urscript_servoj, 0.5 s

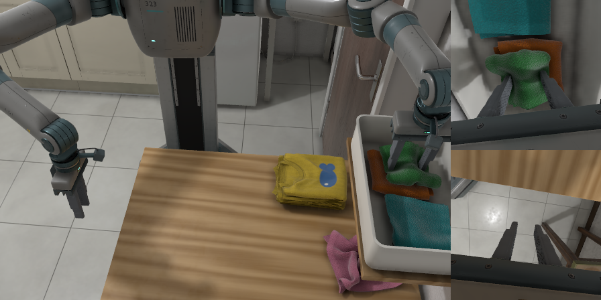R joints 101 38 -116 99 90 -66 -26, 649 -225 137, 10 0 -99, 99 -6 10, 35. L joints 115 46 -121 44 107 -101 -10, 671 604 360, -12 4 -99, -7 -100 -3, 60. Torso joints 725. Base. Camera 1388 198 1184, -68 -2 -74, -2 100 -1
servoj([1.7564, 0.6549, -2.0282, 1.7248, 1.5720, -1.1602, -0.4510]) # right
rq_move(185) # right
servoj([2.0140, 0.8001, -2.1076, 0.7652, 1.8736, -1.7565, -0.1817]) # left
rq_move(135) # left
set_torso([0.725])
set_base([0.000, 0.000, 0.0000])

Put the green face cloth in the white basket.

servoj([1.7571, 0.6542, -2.0277, 1.7239, 1.5733, -1.1614, -0.4515]) # right
servoj([2.0205, 0.7997, -2.1542, 0.7762, 1.9222, -1.7319, -0.1803]) # left
rq_move(100) # left
set_base([0.000, 0.000, 0.0001])
